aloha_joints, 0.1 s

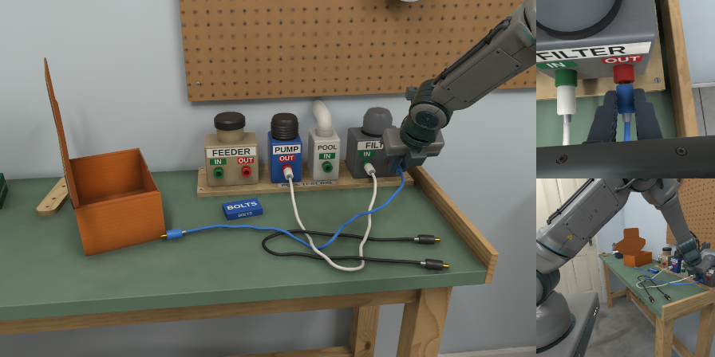R joints -8 44 24 95 -65 17 57, 680 272 881, 54 20 -82, 38 -93 2, 16. Torso joints 480. Camera -285 277 1333, 85 26 -46, 28 -96 -1
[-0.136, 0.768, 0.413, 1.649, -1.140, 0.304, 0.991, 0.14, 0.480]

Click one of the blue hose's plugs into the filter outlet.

[-0.128, 0.812, 0.436, 1.579, -1.124, 0.327, 0.947, 0.00, 0.480]
